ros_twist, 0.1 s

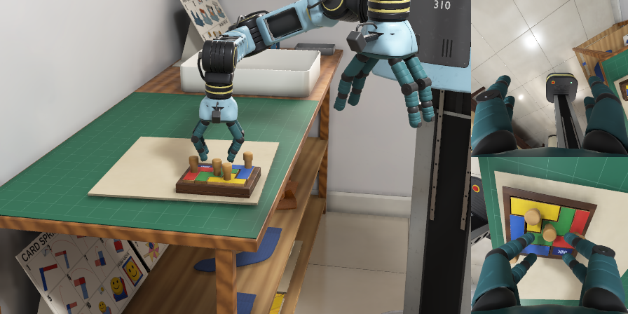R 385 -346 83, -1 -6 -100, 67 -74 4, 43, tips 18 -30 131, 19 29 131, -19 29 131, -19 -29 131. L 541 173 320, 0 0 -100, 0 -100 0, 112, tips 19 66 131, 19 -66 131, -19 -66 131, -19 66 131. Base. Camera 1440 736 624, -67 -66 -34, -69 72 -1

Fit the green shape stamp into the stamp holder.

right_twist: {linear: {x: -0.037, y: 0.013, z: 0.147}, angular: {x: 0.00, y: 0.00, z: 0.00}}
right_gripper: {position: 0.045}
right_thumb: {thumb_x: 0.000, thumb_y: 0.000, thumb_z: 0.000}
right_index: {index_x: 0.000, index_y: 0.000, index_z: 0.000}
right_middle: {middle_x: 0.000, middle_y: 0.000, middle_z: 0.000}
right_ring: {ring_x: 0.000, ring_y: 0.000, ring_z: 0.000}
left_twist: {linear: {x: 0.000, y: 0.000, z: 0.000}, angular: {x: 0.00, y: 0.00, z: 0.00}}
left_gripper: {position: 0.112}
left_thumb: {thumb_x: 0.000, thumb_y: 0.000, thumb_z: 0.000}
left_index: {index_x: 0.000, index_y: 0.000, index_z: 0.000}
left_middle: {middle_x: 0.000, middle_y: 0.000, middle_z: 0.000}
left_ring: {ring_x: 0.000, ring_y: 0.000, ring_z: 0.000}
cmd_vel: {linear: {x: 0.000, y: 0.000}, angular: {z: 0.00}}
